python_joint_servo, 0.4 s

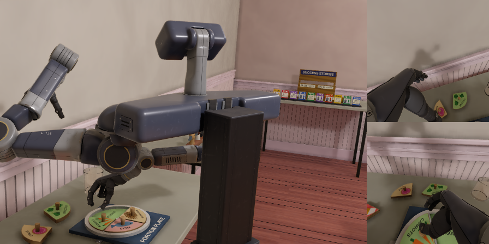R joints 37 57 -99 101 43 -41 67, 442 62 90, -18 53 -83, 95 31 -1, 39, tips 15 20 124, 24 73 126, 6 74 126, -10 40 65, -22 39 57. L joints 48 96 -44 102 65 -114 82, 494 230 435, 20 -26 -94, -80 -60 0, 96, tips 15 12 123, 21 -106 124, 4 -106 125, -13 -107 122, -28 -104 102. Torso joints 662. Base. Camera -729 762 716, 71 -67 -22, -68 -73 5
right.servo_j([0.643, 1.002, -1.732, 1.757, 0.745, -0.722, 1.174])
right.gripper.move(0.039)
right.move_thumb(0.015, 0.020, 0.124)
right.move_index(0.024, 0.073, 0.126)
right.move_middle(0.006, 0.074, 0.126)
right.move_ring(-0.010, 0.040, 0.065)
right.move_little(-0.022, 0.039, 0.057)
left.servo_j([0.829, 1.674, -0.775, 1.786, 1.135, -1.990, 1.440])
left.gripper.move(0.096)
left.move_thumb(0.015, 0.012, 0.123)
left.move_index(0.021, -0.106, 0.124)
left.move_middle(0.004, -0.106, 0.125)
left.move_ring(-0.013, -0.107, 0.122)
left.move_little(-0.028, -0.104, 0.102)
torso.move(0.662)
base.move(0.000, 0.000, 0.000)

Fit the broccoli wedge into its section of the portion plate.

right.servo_j([0.496, 0.851, -1.574, 1.702, 0.371, -0.934, 1.513])
right.gripper.move(0.040)
right.move_thumb(0.015, 0.020, 0.125)
right.move_index(0.024, 0.074, 0.126)
right.move_middle(0.006, 0.075, 0.126)
right.move_ring(-0.010, 0.040, 0.066)
right.move_little(-0.021, 0.039, 0.059)
